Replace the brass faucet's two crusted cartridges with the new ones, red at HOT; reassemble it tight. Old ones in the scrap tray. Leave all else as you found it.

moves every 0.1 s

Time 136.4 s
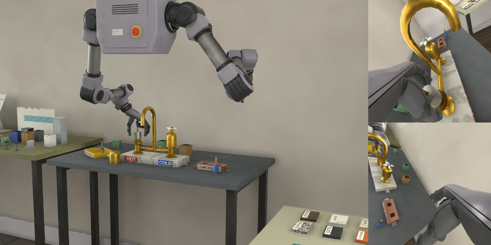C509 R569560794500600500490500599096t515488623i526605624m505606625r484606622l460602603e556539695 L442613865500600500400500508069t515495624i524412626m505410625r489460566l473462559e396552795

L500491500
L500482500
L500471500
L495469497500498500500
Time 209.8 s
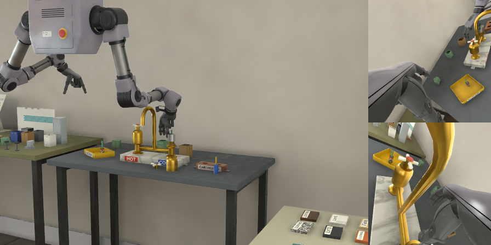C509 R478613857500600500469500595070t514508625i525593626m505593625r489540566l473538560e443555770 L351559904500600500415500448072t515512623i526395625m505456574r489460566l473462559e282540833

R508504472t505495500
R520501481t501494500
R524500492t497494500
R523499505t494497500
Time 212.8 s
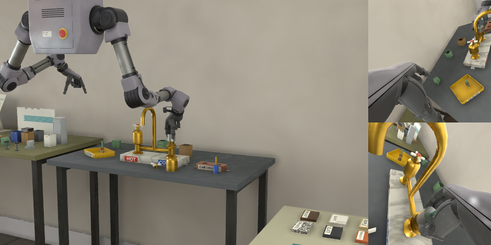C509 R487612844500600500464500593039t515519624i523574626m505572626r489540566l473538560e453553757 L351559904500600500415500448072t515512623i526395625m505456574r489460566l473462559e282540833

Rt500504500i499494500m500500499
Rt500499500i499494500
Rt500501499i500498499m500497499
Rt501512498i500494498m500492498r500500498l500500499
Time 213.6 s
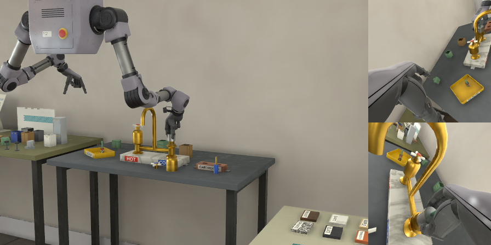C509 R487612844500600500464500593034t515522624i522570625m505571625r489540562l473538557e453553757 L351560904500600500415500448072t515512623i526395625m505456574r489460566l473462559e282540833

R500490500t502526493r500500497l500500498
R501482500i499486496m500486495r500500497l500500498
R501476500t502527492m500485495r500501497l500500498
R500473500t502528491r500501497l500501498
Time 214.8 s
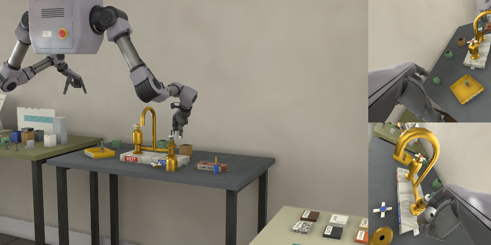C509 R498607825500600500464500593033t515522624i522569625m505571625r488543556l472540551e467544738 L351560903500600500415500448072t515512623i526395625m505456574r489460566l473462559e282540833

R520532465
R519534466
R517538471
R513542478
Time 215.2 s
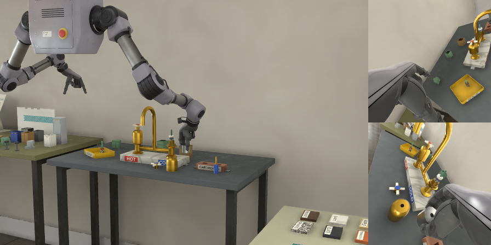C509 R506623811500600500464500593033t515522624i522569625m505571625r488543555l472540551e470540733 L351560903500600500415500448072t515512623i526395625m505456574r489460566l473462559e282540833

R509544485
R505541491
R503533496
R501523499
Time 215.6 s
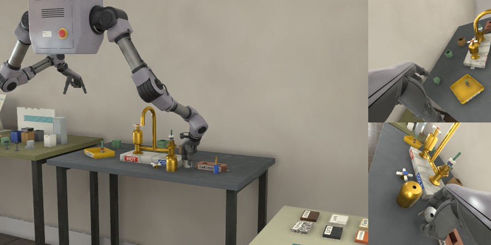C509 R508639808500600500464500593033t515522624i522569625m505571625r488543556l472540551e469545743 L351559904500600500415500448072t515512623i526395625m505456574r489460566l473462559e282540833

R500516500
R499510500t504528492
hold
hold
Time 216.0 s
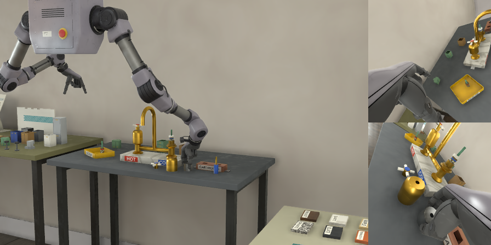C509 R508642808500600500464500593033t516521624i522569625m505570625r488543555l472540551e468546748 L351560904500600500415500448072t515512623i526395625m505456574r489460566l473462559e282540833

hold
R500501500
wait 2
Rt501515497i499493499m500493498
Rt499500500i500499500m500499500
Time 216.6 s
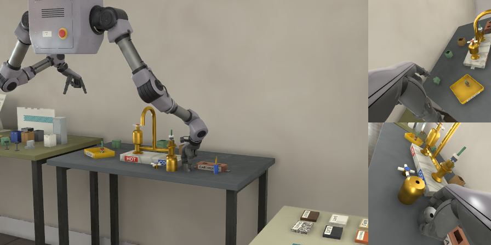C509 R508642808500600500464500593034t516521624i522569625m505570625r488543555l472540551e468546748 L351560904500600500415500448072t515512623i526395625m505456574r489460566l473462559e282540833

Rt500499500i500501500m500501500
hold
Rt500501500i500501500m500501500
Rt501500500i500501500m500501500
Rt500496500i501505500m500505500r500500501
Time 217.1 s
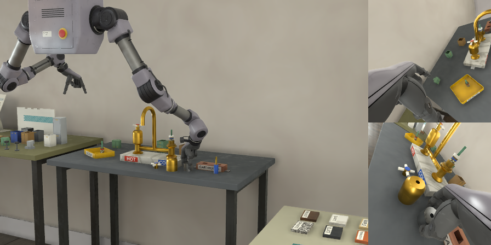C509 R508643808500600500464500593038t516518625i523570625m505572625r488543555l472540551e468546748 L351560904500600500415500448072t515512623i526395625m505456574r489460566l473462559e282540833

Rt500493499i501509500m500509500r500498505l500499504
Rt499495499m500507500r500499505
Rt499498500r500499505l500499504
Rr500499505l500499504
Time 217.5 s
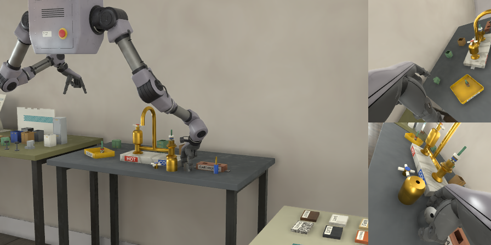C509 R508643808500600500464500593052t515513624i523579625m505580625r488541561l473539554e468546748 L351560904500600500415500448072t515512623i526395625m505456574r489460566l473462559e282540833

Rt500501500r500499505l500499504
R500496500t500501500l500499504
R500490500r500500502
R500479499
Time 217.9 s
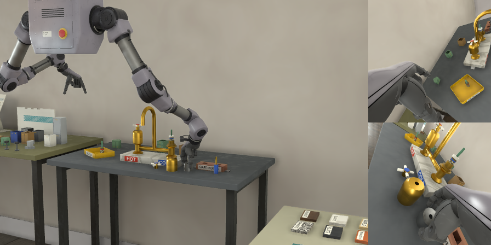C509 R508641808500600500464500593051t515513624i523579625m505580625r489540566l473538559e468545746 L351559904500600500415500448072t515512623i526395625m505456574r489460566l473462559e282540833

R500465500
R500455500
R500451501501500501500
R495451506
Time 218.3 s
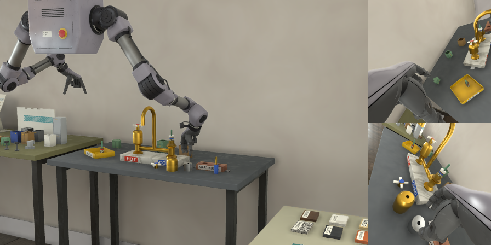C509 R508625808501600500464500593051t515514624i523579625m505580625r489540566l473538559e472539732 L351560904500600500415500448072t515512623i526395625m505456574r489460566l473462559e282540833

R490453512501500501500
R484460522
R479471532501500501500
R475479539
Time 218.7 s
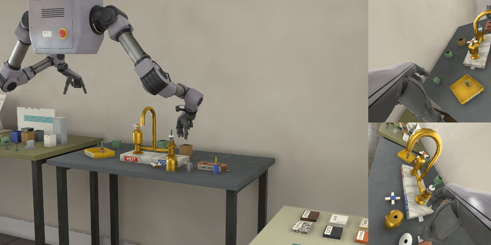C509 R502606817499600501464499593051t515514624i523579625m505580625r489540566l473538559e473536728 L351560903500600500415500448072t515512623i526395625m505456574r489460566l473462559e282540833

R475483543
R478486544501500500500
R478487545
R481497538501500500500
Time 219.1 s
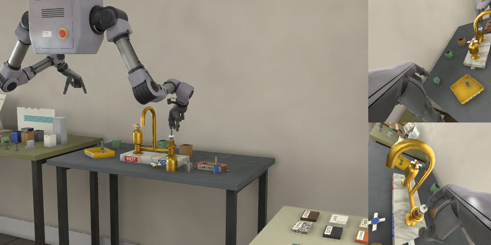C509 R491599836499600502464497593051t515514624i523579625m505580625r489540566l473538559e462548744 L351560904500600500415500448072t515512623i526395625m505456574r489460566l473462559e282540833

R486513527501500501500
R493526514
R498531505
R500529501
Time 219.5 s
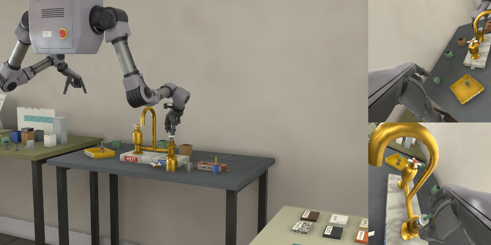C509 R487606844498600503464496593051t515514624i523579625m505580625r489540566l473538559e455552754 L351559904500600500415500448072t515512623i526395625m505456574r489460566l473462559e282540833

R500523500
R500513500
R500506499
hold
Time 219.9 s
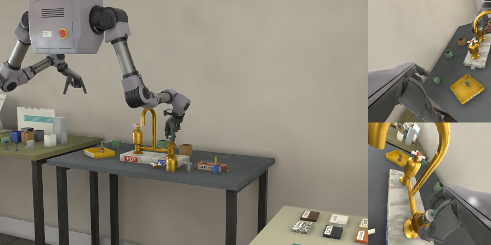C509 R487615844498600503464496593051t515514624i523579625m505580625r489540566l473538559e453553756 L351560904500600500415500448072t515512623i526395625m505456574r489460566l473462559e282540833

R500500500
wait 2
Rt500502500i500499500m500499500
Rt500505500i500495500m500495500
hold
Rt500504500i500495500m500495500
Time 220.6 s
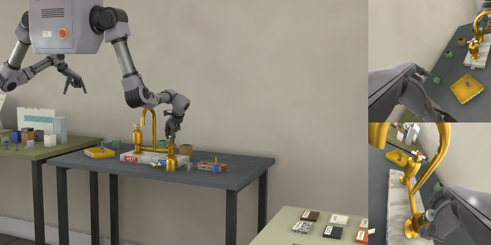C509 R487615844498600503464496593045t515516624i523577625m505577625r489540566l473538559e453553756 L351560904500600500415500448072t515512623i526395625m505456574r489460566l473462559e282540833

Rt500504500i500496500m500495500
Ri500496500
Rt500504500i500496500m500496500
Rt500504500i500496500m500495500
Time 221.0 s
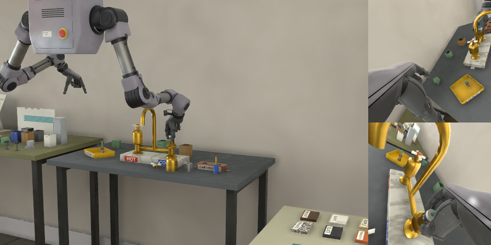C509 R487615844498600503464496593036t515521624i523571625m505572625r489540566l473538559e453553756 L351560904500600500415500448072t515512623i526395625m505456574r489460566l473462559e282540833

Rt500504500i500496500
Rt500504500i500496500m500495500
Rt500504500i500496500m500496500
Rt500504500i500496500m500495500
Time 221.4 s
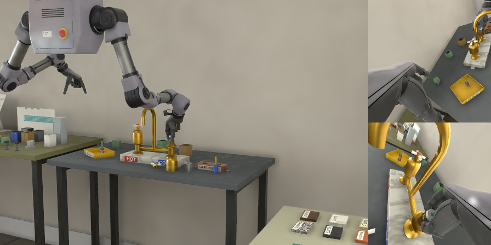C509 R487615844498600503464496593024t515526624i522566625m505565625r489540566l473538559e453553756 L351560904500600500415500448072t515512623i526395625m505456574r489460566l473462559e282540833

Rt500504500i500496500m500495500
Rt500504500i500496500m500495500
Rt500504500i500496500m500495500
Rt500499500i500496500m500501500
